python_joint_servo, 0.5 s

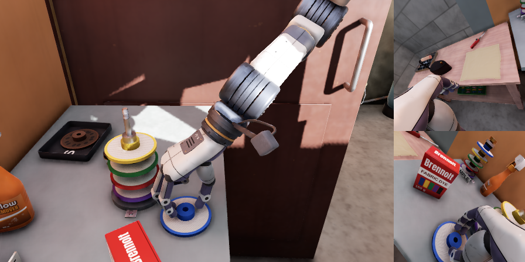R joints -1 28 -25 95 -5 -56 52, 483 -270 30, 2 0 -100, 96 -29 2, 33, tips 16 25 124, 23 73 125, 6 71 124, -10 40 65, -21 39 59. L joints 3 24 -16 125 10 -85 26, 466 208 216, 0 0 -100, -100 0 0, 96, tips 15 12 123, 21 -106 124, 4 -106 125, -13 -107 122, -28 -104 102. Torso joints 894. Base. Camera 663 61 410, -45 -73 -52, -85 53 -1
right.servo_j([-0.014, 0.482, -0.428, 1.661, -0.081, -0.975, 0.912])
right.gripper.move(0.033)
right.move_thumb(0.016, 0.025, 0.124)
right.move_index(0.023, 0.073, 0.125)
right.move_middle(0.006, 0.071, 0.124)
right.move_ring(-0.010, 0.040, 0.065)
right.move_little(-0.021, 0.039, 0.059)
left.servo_j([0.053, 0.427, -0.278, 2.186, 0.178, -1.490, 0.461])
left.gripper.move(0.096)
left.move_thumb(0.015, 0.012, 0.123)
left.move_index(0.021, -0.106, 0.124)
left.move_middle(0.004, -0.106, 0.125)
left.move_ring(-0.013, -0.107, 0.122)
left.move_little(-0.028, -0.104, 0.102)
torso.move(0.894)
base.move(0.000, 0.000, 0.000)

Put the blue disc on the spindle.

right.servo_j([-0.008, 0.484, -0.443, 1.638, -0.088, -0.958, 0.932])
right.gripper.move(0.013)
right.move_thumb(0.015, 0.029, 0.125)
right.move_index(0.023, 0.066, 0.125)
right.move_middle(0.006, 0.064, 0.125)
right.move_ring(-0.010, 0.040, 0.067)
right.move_little(-0.021, 0.039, 0.060)
left.servo_j([0.053, 0.427, -0.278, 2.187, 0.179, -1.491, 0.461])
